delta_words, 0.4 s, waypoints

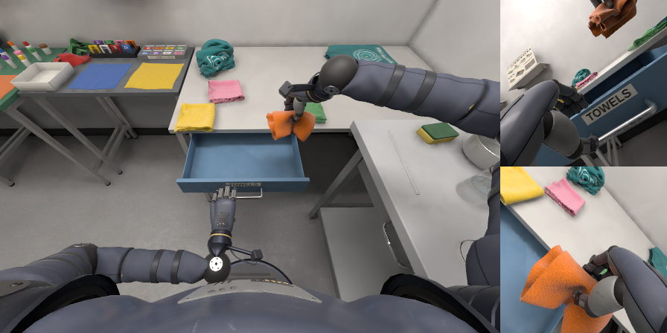R 135 399 457, 0 100 0, -27 0 96, 18, tips 17 35 123, 20 68 125, 4 68 124, -12 65 122, -28 66 109. L -60 584 259, 3 70 72, -3 72 -70, 47, tips 15 -16 124, 21 -78 125, 4 -78 126, -13 -79 122, -28 -81 109. Base. Head 0 56. Camera 1373, 0 83 56, 100 0 0

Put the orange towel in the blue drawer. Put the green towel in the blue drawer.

R left 23 down 38 near 1 cw 5 close 15t500513495i500490498m500497499r500499500l500499500 L left 29 up 31 away 13 tipnear 15 cw 1 tipleft 1 open 8t500504500i500496500m500496500r500496500l500496500 B500500500
